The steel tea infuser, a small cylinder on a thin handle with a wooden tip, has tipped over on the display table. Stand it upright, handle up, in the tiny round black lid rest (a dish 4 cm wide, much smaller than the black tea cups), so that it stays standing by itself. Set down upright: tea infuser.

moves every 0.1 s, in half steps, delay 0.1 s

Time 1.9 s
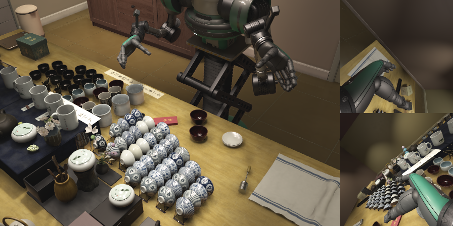C538 R458668563544524413410510457096t515488623i521606624m504606625r487607622l472604602e494695682 L572631461463513408413459529096t515512623i521394624m504394625r487393622l472396602e591692540

hold
Lm500502500
Li498500500m500519499r500511501l500502501
Li496500500m500544485r500542494l502524507
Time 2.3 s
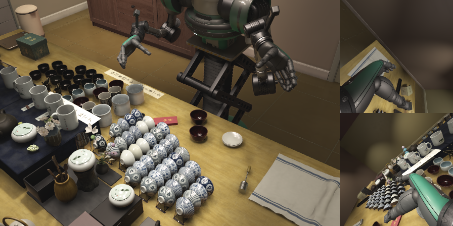C538 R458668563544524413410510457096t515488623i521606624m504606625r487607622l472604602e494695682 L572631461463513408413459529096t515512623i521394624m504395625r487393622l472396602e591692541

Li495500500m502556462r502564467l506554496
Lm502542456r503552448l507562468
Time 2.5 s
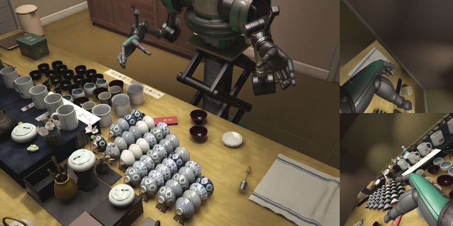C538 R458668563544524413410510457096t515488623i521606624m504606625r487607622l472604602e494695682 L572631461463513408413459529086t515512623i518395624m504427618r487421620l473410608e591692541

Li498500500m502519468r502525456l504539454
Ll502512462
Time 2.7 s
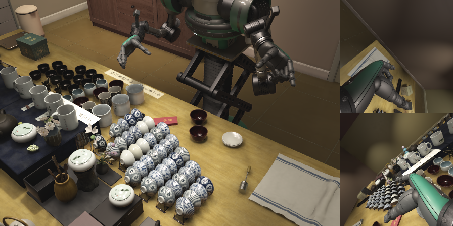C538 R458668563544524413410510457096t515488623i521606624m504606625r487607622l472604602e494695682 L572631461463513408413459529072t515512623i516396624m506455586r490460582l478458588e591692541

Lm500501494r500500495
Li499501500m500500495r500499495l501499494
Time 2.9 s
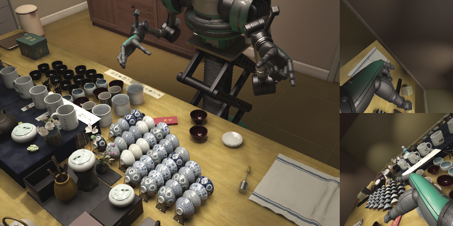C538 R458668563544524413410510457096t515488623i521606624m504606625r487607622l472604602e494695682 L572631461463513408413459529071t515512623i516395624m506457579r490461571l478461563e591692540

R499500501 L497512494503502497500t500494501i499506501l500500498
R493500504 L492532486507502493500t500489501i500511501
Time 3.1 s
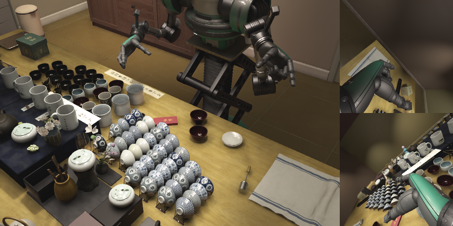C538 R458668563544524413410510457096t515488623i521606624m504606625r487607622l472604602e494695682 L572631461463513408413459529071t515512623i515396624m506457575r490460568l479461560e591692540

R490500507 L484556476514506486500t500488501i500514501
R487498510 L477572469521510476500t500487500i500513500e523502511
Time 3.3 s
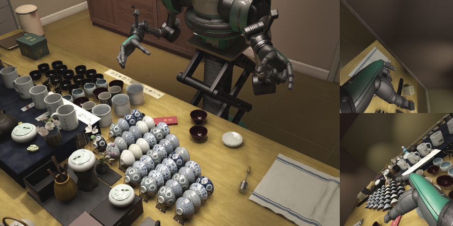C538 R457669564544524413410510457096t515488623i521606624m504606625r487607622l472604602e493695683 L571636459463517409412461528059t515504624i515404625m506456574r490460567l478461560e591693542

R486496514 L473590462528514469500t500488500i500506500e530498507
R484496516 L472606458533514465500t500494500i500505500e528496503
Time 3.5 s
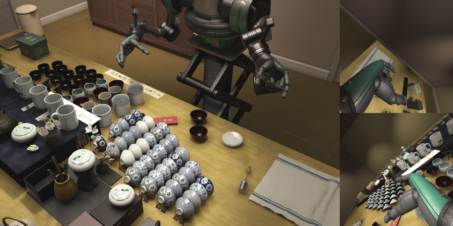C538 R456668565544524413410510457096t515488623i521606624m504606625r487607622l472604602e493694683 L568644456461527412410467529048t515497624i515412625m506457574r490460567l478461560e593693543

R486494517 L470616456534514466500t500497500i500503500e521496504
R484494518 L469618458531514466500t500494500i500508500m500500499r500500498l501500499e516494499
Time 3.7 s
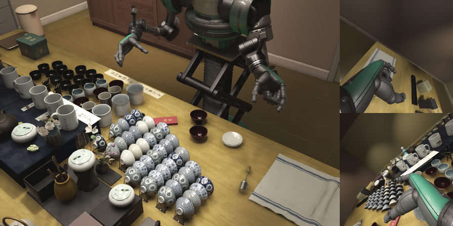C538 R454668566544524413410510457096t515488623i521606624m504606625r487607622l472604602e492694685 L566656452462542418408475530042t515492624i515414625m506457574r490460567l478461560e596693544

R483494517 L470618459530514468500t500498500i500501500m501500500r500500499l501500500e511492494
R483496517 L473620462531514469500t500495500i500504500e506492489
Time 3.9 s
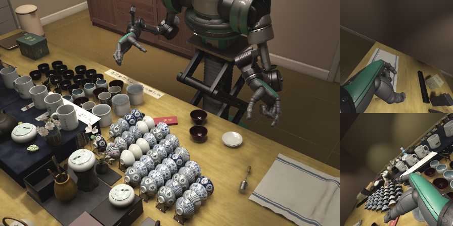C538 R453667568544524414410510457096t515488623i521606624m504606625r487607622l472604602e491693686 L562668448463554424407482532038t515490624i515418625m506456574r490460566l479461559e597692544

R483496517 L473620462531514469500t500501500i500497500m500500501e500492483
R483496517 L475622463530512470500i500498500e493492479
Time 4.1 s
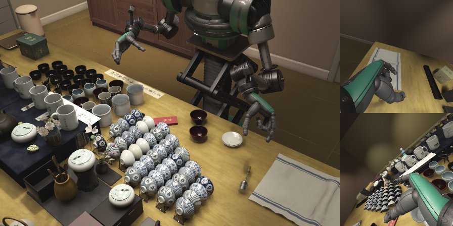C538 R451667570544524414410510457096t515488623i521606624m504606625r487607622l472604602e491692688 L560681444467566433407489535036t515489624i515418625m507457574r490460566l479461559e598691543

R484496516 L479616467525510472500e489494480
R486496514 L483604472520510477500e486494486
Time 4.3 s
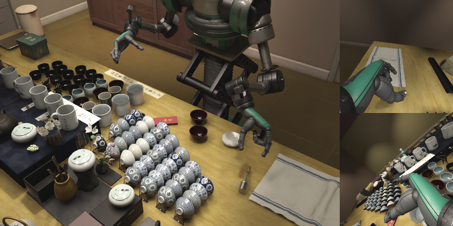C538 R449667572544525414410510457096t515488623i521606624m504606625r487607622l472604602e490691689 L557696440473577442408497539038t515490624i515416625m506457575r490460566l479461559e597690539

R490498510 L487586479513506487500t500501500e487498493
R492496508 L492566486
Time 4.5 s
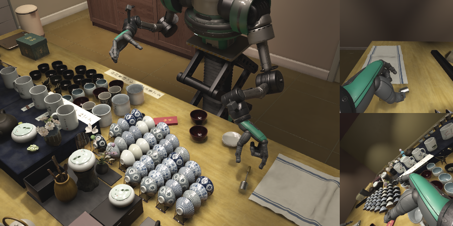C538 R448666573544525414410510457096t515488623i521606624m504606625r487607622l472604602e490690690 L556704438476581447409500541039t515490624i515416625m506456575r490460566l479461559e596690539

L494546492
L497530494
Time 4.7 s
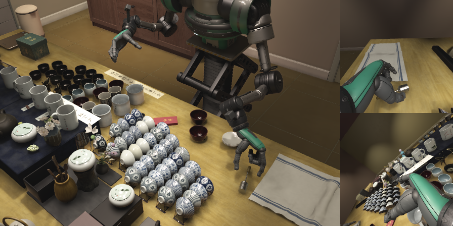C538 R447666573544525414410510457096t515488623i521606624m504606625r487607622l472604602e489690691 L555711437476582448409500541039t515490624i515416625m506456575r490460566l479461559e595690539

R500500500 L499516496
hold
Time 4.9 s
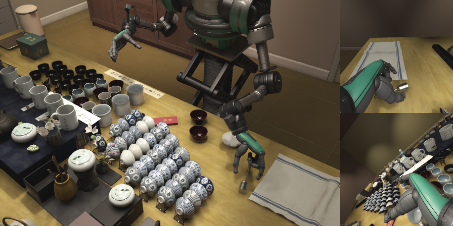C538 R447666574544525414410510457096t515488623i521606624m504606625r487607622l472604602e489690691 L555713436476582448409500541039t515491624i515416625m506456575r490460566l479461559e594691539

hold
hold
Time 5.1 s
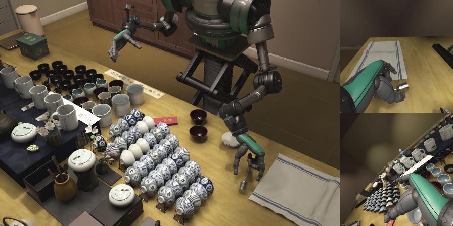C538 R447666574544524414410510457096t515488623i521606624m504606625r487607622l472604602e489690691 L555714436476582448409500541039t515491624i515416625m506456575r490460566l479461559e594691539

hold
L500500500i500501500
L497508500t500495500i500505500
L494518497
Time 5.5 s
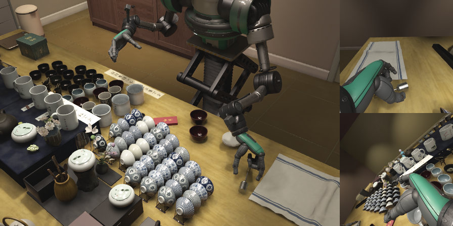C538 R447666574544524414410510457096t515488623i521606624m504606625r487607622l472604602e489690691 L555714436476582448409500541039t515491624i515416625m506456575r490460566l479461559e594691539

L493530496501498499500i500505500
L493536493t500496500i500505500
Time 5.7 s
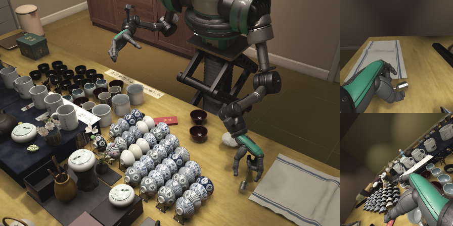C538 R447666574544524414410510457096t515488623i521606624m504606625r487607622l472604602e489690691 L554716436476582448409500541033t515487624i515420625m506456575r490460566l479461559e594691539

L494536494
L496528496t500501500i500501500
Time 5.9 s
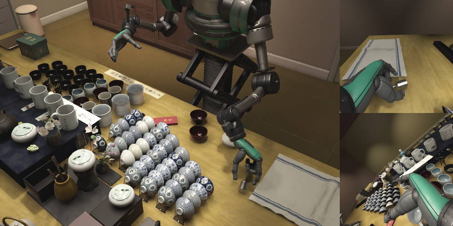C538 R447666573544524414410510457096t515488623i521606624m504606625r487607622l472604602e489690691 L554721435477582448408500540029t515484624i515423625m506456575r490460566l479461559e591691539

L499518499t500495499i500506499m500500499l500500499
L499510499t500499500i500501500l500500501
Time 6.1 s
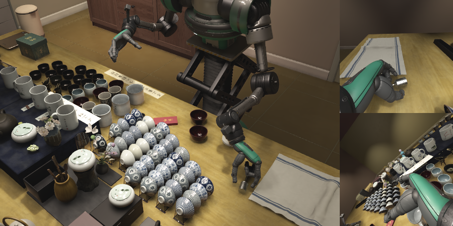C538 R447666573544524414410510457096t515488623i521606624m504606625r487607622l472604602e489690691 L553723435477582448408500540030t515485624i515424625m506456575r490460566l479461559e591691539

Lt500496500i500504500l500500499
L500502500t500500501i500497501l500500501
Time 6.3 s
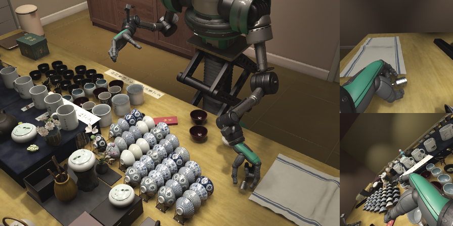C538 R447666574544524414410510457096t515488623i521606624m504606625r487607622l472604602e489690691 L553724435477582448408500540026t515482624i515426625m506457574r490460566l479461560e591691539

Li500498500m500500501
Lt500501500
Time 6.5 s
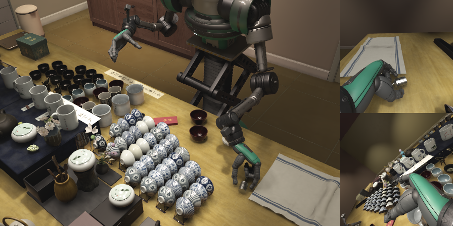C538 R447666573544524414410510457096t515488623i521606624m504606625r487607622l472604602e489690691 L553724435477582448408500540026t515482625i515425626m506457574r490460566l479461559e591691539

hold
Lt500494500i500505500
L501502499i500504500
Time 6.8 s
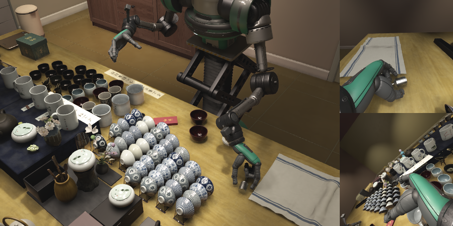C538 R447666574544524414410510457096t515488623i521606624m504606625r487607622l472604602e489690691 L553724435477582448408500540027t515482625i515424625m506457575r490460566l479461560e591691539

L503502500499498501500i500504500
Lt500495500i500504500
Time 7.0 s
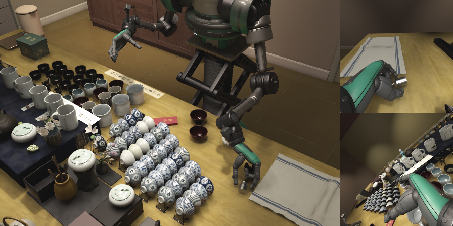C538 R447666574544524414410510457096t515488623i521606624m504606625r487607622l472604602e489690691 L553724435477582448408500540021t515478625i515427625m506457575r490460566l479461560e591691539

Lt500495500i500504500
Lt500495500i500504500
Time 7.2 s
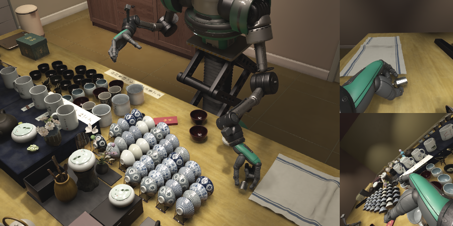C538 R447666573544524414410510457096t515488623i521606624m504606625r487607622l472604602e489690691 L554724435477582447408500539018t515476625i515429625m506457575r490460566l479461560e591692540

Lt500495500i500505500
Lt500495500
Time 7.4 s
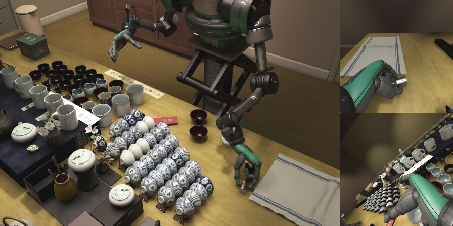C538 R447666574544524414410510457096t515488623i521606624m504606625r487607622l472604602e489690691 L554724435477582447408500539014t516473625i515431625m506457575r490460566l479461560e591692540

Lt500495500i500502500
Lt500496499i500503499m500500499l500500499
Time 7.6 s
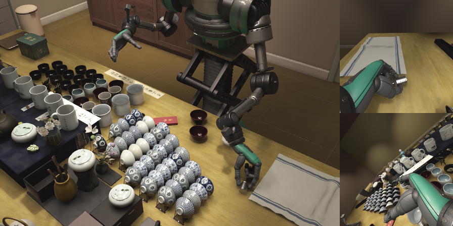C538 R447666573544524414410510457096t515488623i521606624m504606625r487607622l472604602e489690691 L554724435477582447408500539011t516471625i515433626m506457575r490460566l479461560e591692540

Lt500493497i501508498m500500497r500500498l500500498
Lt500489496i501512497r500500497l501500497
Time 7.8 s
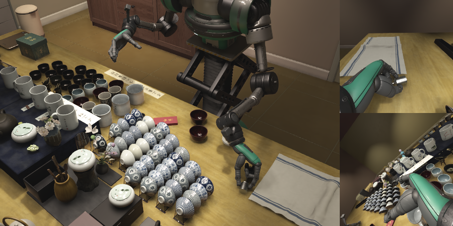C538 R447666574544524414410510457096t515488623i521606624m504606625r487607622l472604602e489690691 L554724435477582447408500539010t516470625i515432626m506457574r490460566l478461560e591692540

Lm500500497
Lt501489497i502512497m500500497r500500497l501499497
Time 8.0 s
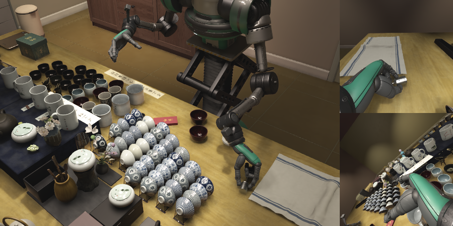C538 R447666573544524414410510457096t515488623i521606624m504606625r487607622l472604602e489690691 L554724435477582447408500539009t515470624i515433625m506456572r490460564l478461558e591692540

Lm500500497r500500497
L500496500i502511497m500500497l501499498
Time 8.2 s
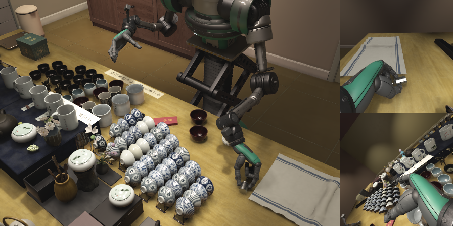C538 R447666573544524414410510457096t515488623i521606624m504606625r487607622l472604602e489690691 L554724435477582447408500539009t515469624i515434625m506456570r490460562l479460556e591692540

L500484500i501511497m500500497r500500497l500500498
L500468500501502499500
